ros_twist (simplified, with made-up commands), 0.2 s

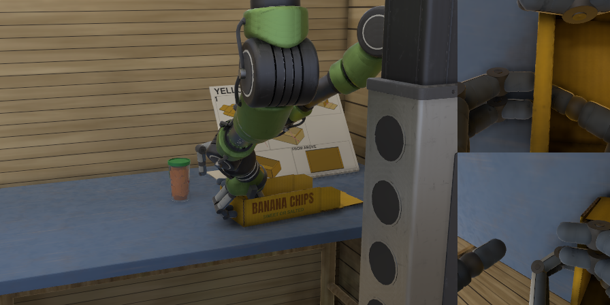R 474 170 866, -5 56 -83, 7 -82 -56, 42, tips 0 -32 129, 12 27 130, -12 28 129. L 423 136 796, 53 6 -85, 3 -100 -5, 4, tips 0 16 129, 12 -6 130, -12 -6 124. Base. Camera -760 614 1263, 90 -36 -24, -37 -93 -1

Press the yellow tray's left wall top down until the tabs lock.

right_twist: {linear: {x: 0.000, y: 0.000, z: -0.006}, angular: {x: 0.00, y: 0.00, z: 0.00}}
right_gripper: {position: 0.059}
right_thumb: {thumb_x: 0.000, thumb_y: 0.000, thumb_z: 0.000}
right_index: {index_x: 0.000, index_y: 0.011, index_z: 0.004}
right_middle: {middle_x: 0.000, middle_y: 0.005, middle_z: 0.004}
left_twist: {linear: {x: 0.002, y: 0.000, z: 0.010}, angular: {x: 0.00, y: 0.00, z: 0.00}}
left_gripper: {position: 0.000}
left_thumb: {thumb_x: 0.000, thumb_y: 0.032, thumb_z: 0.023}
left_index: {index_x: 0.000, index_y: -0.019, index_z: 0.020}
left_middle: {middle_x: 0.000, middle_y: -0.024, middle_z: 0.018}
cmd_vel: {linear: {x: 0.000, y: 0.000}, angular: {z: 0.00}}
